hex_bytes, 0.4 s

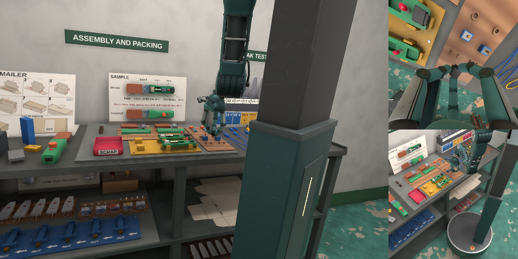R 102 270 977, 1 100 5, 96 -2 28, 20, tips 0 -14 153, 18 10 153, -18 10 153. Base. Camera 357, 2 27 96, 100 -8 0

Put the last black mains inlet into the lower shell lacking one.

A947DB80D655A541D8F5F800800800800800800800800800800800800
